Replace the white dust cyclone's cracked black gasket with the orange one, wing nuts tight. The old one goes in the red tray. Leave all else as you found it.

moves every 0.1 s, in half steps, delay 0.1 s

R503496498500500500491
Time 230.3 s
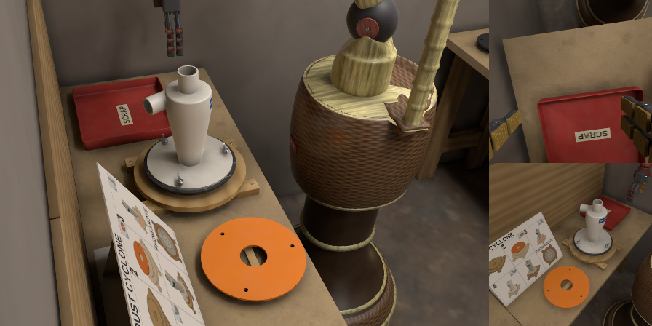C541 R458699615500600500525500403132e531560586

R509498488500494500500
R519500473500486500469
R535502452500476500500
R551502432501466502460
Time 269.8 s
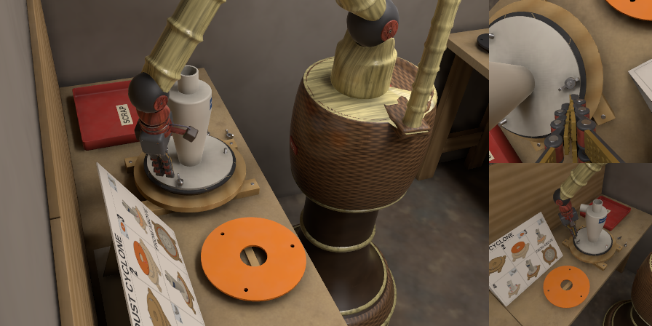C541 R467719494504597525483525405000e523573516

hold
R501496506
R501496506
hold
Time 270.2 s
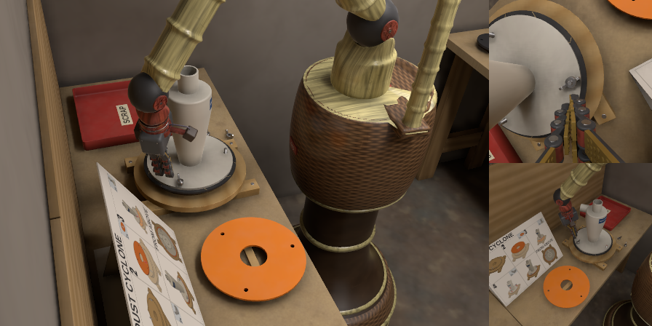C541 R466719495504597525484525405000e523573516

hold
R502510503500502500500
R502524503
R502528503
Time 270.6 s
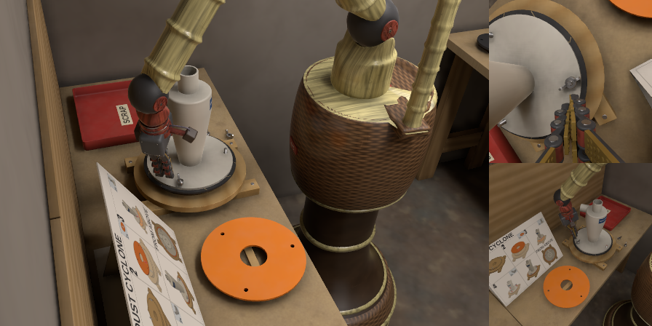C541 R467721495505597525483525405000e522574516

R503520498
R522508478
R542500460
R558496469
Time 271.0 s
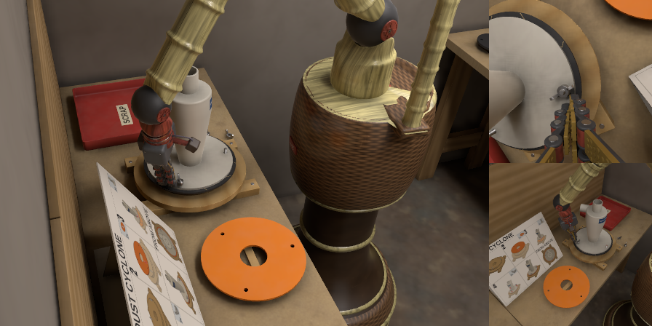C541 R469725492505597525483525405000e521577514

R566496495
R563496526
R548496548
R516496560
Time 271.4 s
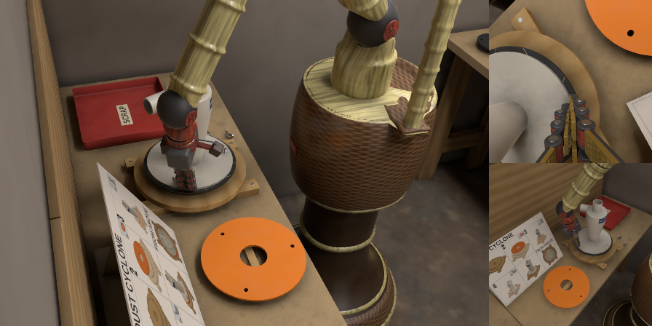C541 R482725492504597525483525405000e528572512

R484498560
R453496543
R435496519
R430496498
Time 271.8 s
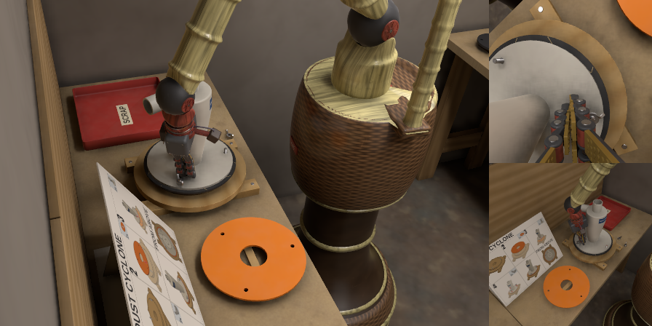C541 R477724502505597524483525405000e526571518

R442498483
R473496460
R502494443
R532496443
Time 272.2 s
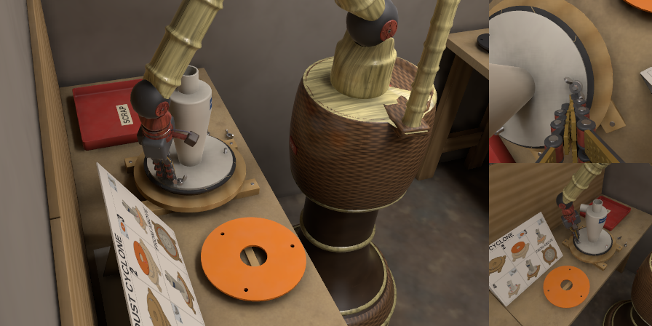C541 R468725496505597525483526405000e521576516

R555496459
R567496489
R564494516
R553496544
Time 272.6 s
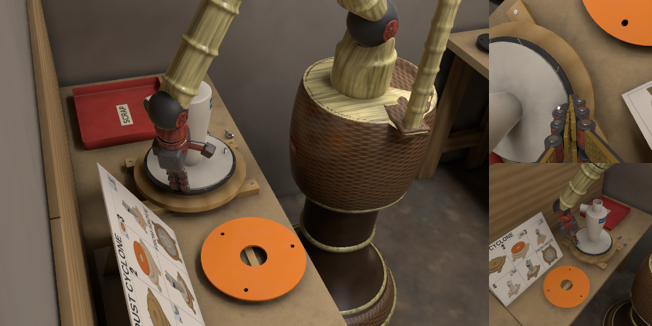C541 R478724489504597525483526405000e526574511

R531496558
R494498559
R458498543
R435498528
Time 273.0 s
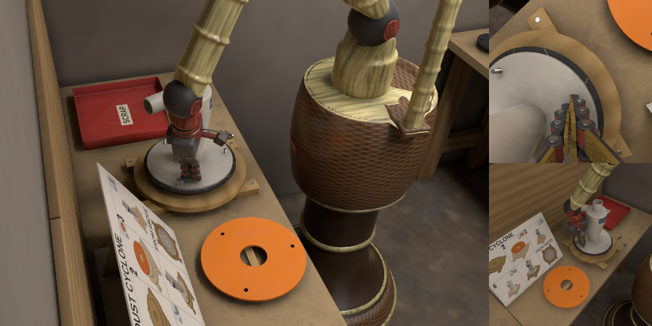C541 R482724500504597525483525405000e528570516

R430496515
R442496487
R464496461
R492494442
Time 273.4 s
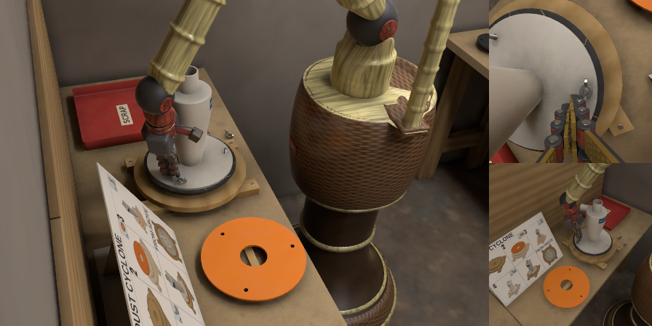C541 R468724500505597525483525405000e522574518

R521496440
R548496454
R566496478
R568496510
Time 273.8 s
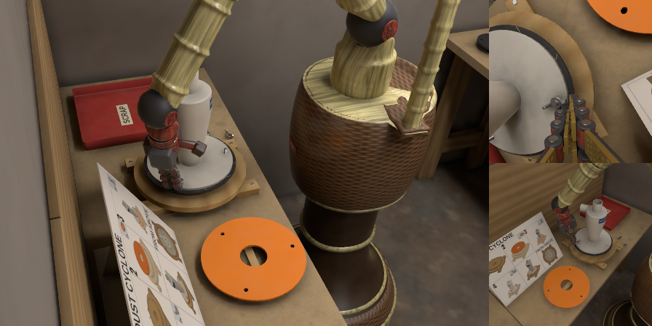C541 R474724489504597525483526405000e524576512

R560496537
R534496556
R505496566
R469498550
